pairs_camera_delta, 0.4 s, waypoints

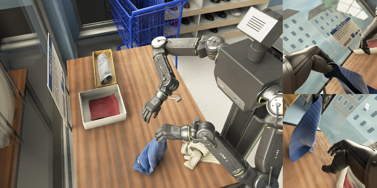R 49 124 1157, -16 79 60, -71 33 -62, 40, tips 12 13 104, 18 66 106, 3 66 105, -11 66 102, -23 68 92. L 74 177 983, -54 49 69, 82 48 30, 0, tips 14 -30 105, 19 -40 105, 4 -39 106, -11 -39 102, -23 -40 92. Base. Camera 1906, -3 -67 -74

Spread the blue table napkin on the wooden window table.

R: position x=-1 y=-30 z=-33 rotation rx=+0.2 ry=+0.3 rz=-0.2 grip=-1 thumb thumb_x=+0 thumb_y=+0 thumb_z=+0 index index_x=+0 index_y=+0 index_z=+0 middle middle_x=+0 middle_y=+0 middle_z=+0 ring ring_x=+0 ring_y=+0 ring_z=+0 little little_x=+0 little_y=+0 little_z=+0 | L: position x=-1 y=-30 z=-33 rotation rx=+0.0 ry=+0.3 rz=-0.2 thumb thumb_x=+1 thumb_y=-23 thumb_z=-9 index index_x=-3 index_y=+11 index_z=-5 middle middle_x=+0 middle_y=+7 middle_z=-5 ring ring_x=+0 ring_y=+0 ring_z=+0 little little_x=+0 little_y=+0 little_z=+0 | base forward=+0 left=+1 turn_left=+0.0
